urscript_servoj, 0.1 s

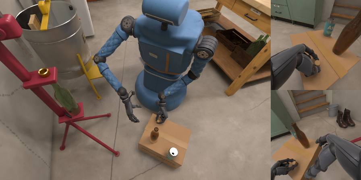R joints 73 35 -94 95 -149 20 -90, 536 -3 361, -31 65 -69, 95 24 -21, 96, tips 17 -13 122, 29 106 123, 6 107 125, -18 107 121. L joints 7 5 -34 86 -57 -59 156, 458 148 230, 59 -27 -76, -19 -96 19, 6, tips 17 -32 123, 25 -64 124, 6 -45 63, -14 -43 56. Torso joints 11. Camera 978 211 1353, -52 -28 -81, -47 88 -1
servoj([1.2672, 0.6027, -1.6454, 1.6601, -2.5986, 0.3487, -1.5706]) # right
rq_move(0) # right
set_thumb([0.017, -0.013, 0.122]) # right
set_index([0.029, 0.106, 0.123]) # right
set_middle([0.006, 0.107, 0.125]) # right
set_ring([-0.018, 0.107, 0.121]) # right
servoj([0.1298, 0.0845, -0.5988, 1.4971, -0.9978, -1.0285, 2.7262]) # left
rq_move(238) # left
set_thumb([0.017, -0.032, 0.123]) # left
set_index([0.025, -0.064, 0.124]) # left
set_middle([0.006, -0.045, 0.063]) # left
set_ring([-0.014, -0.043, 0.056]) # left
set_torso([0.011])

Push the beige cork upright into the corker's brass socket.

set_index([0.029, 0.107, 0.123]) # right
set_ring([-0.018, 0.107, 0.122]) # right
servoj([0.1299, 0.0842, -0.5984, 1.4948, -0.9973, -1.0281, 2.7267]) # left
rq_move(255) # left
set_thumb([0.020, -0.043, 0.120]) # left
set_index([0.024, -0.053, 0.121]) # left
